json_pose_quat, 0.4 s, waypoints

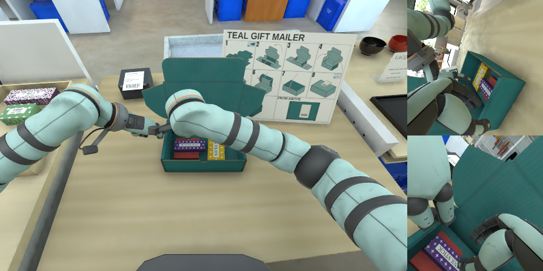R 498 46 106, 0 1 -100, 100 1 0, 36, tips 13 15 104, 17 63 106, 3 63 105. L 473 147 118, 40 0 -92, 0 100 0, 26, tips 13 -21 104, 18 -58 105, 4 -59 105. Base. Head 0 45. Camera 147 2 547, 60 0 -80, 0 -100 0
{"right": {"position": [0.498, 0.046, 0.106], "rotation": [0.001, -0.704, -0.710, -0.003], "gripper": 0.036, "thumb": [0.013, 0.015, 0.104], "index": [0.017, 0.063, 0.106], "middle": [0.003, 0.063, 0.105]}, "left": {"position": [0.473, 0.147, 0.118], "rotation": [0.206, -0.002, 0.979, 0.002], "gripper": 0.026, "thumb": [0.013, -0.021, 0.104], "index": [0.018, -0.058, 0.105], "middle": [0.004, -0.059, 0.105]}, "base": [0.000, 0.000, 0.000], "head": [0.000, 0.780]}

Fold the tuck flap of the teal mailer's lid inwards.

{"right": {"position": [0.489, 0.028, 0.201], "rotation": [0.008, -0.703, -0.710, -0.043], "gripper": 0.026, "thumb": [0.013, 0.022, 0.103], "index": [0.017, 0.056, 0.105], "middle": [0.003, 0.058, 0.105]}, "left": {"position": [0.470, 0.118, 0.099], "rotation": [0.216, -0.002, 0.976, 0.001], "gripper": 0.021, "thumb": [0.013, -0.024, 0.104], "index": [0.018, -0.055, 0.104], "middle": [0.004, -0.058, 0.104]}}
